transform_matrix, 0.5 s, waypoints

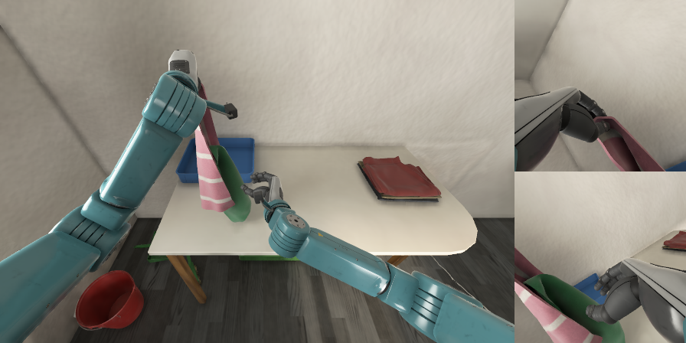R 516 22 301, 57 75 -34, 79 -61 0, 30, tips 15 24 124, 21 69 125, 4 70 125. L 599 157 552, 76 19 -62, -60 -15 -79, 0, tips 18 -45 122, 22 -58 126, 5 -51 123. Base. Head 0 42. Camera 113 0 711, 74 0 -67, 0 -100 0
right matrix: 0.209 0.795 0.570 0.516 0.273 -0.607 0.746 0.022 0.939 0.000 -0.344 0.301; gripper: 0.030; thumb: 0.015 0.024 0.124; index: 0.021 0.069 0.125; middle: 0.004 0.070 0.125
left matrix: 0.239 -0.602 0.762 0.599 -0.971 -0.147 0.189 0.157 -0.002 -0.785 -0.619 0.552; gripper: 0.000; thumb: 0.018 -0.045 0.122; index: 0.022 -0.058 0.126; middle: 0.005 -0.051 0.123
base: 0.000 0.000 0.000
head: 0.000 0.734

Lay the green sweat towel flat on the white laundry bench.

right matrix: 0.097 0.958 0.271 0.574 0.330 -0.287 0.899 0.005 0.939 0.002 -0.344 0.281; gripper: 0.050; thumb: 0.015 0.013 0.124; index: 0.021 0.081 0.125; middle: 0.004 0.081 0.125
left matrix: 0.240 -0.601 0.762 0.599 -0.971 -0.147 0.189 0.156 -0.001 -0.785 -0.619 0.553; thumb: 0.021 -0.075 0.105; index: 0.019 -0.030 0.112; middle: 0.005 -0.042 0.118
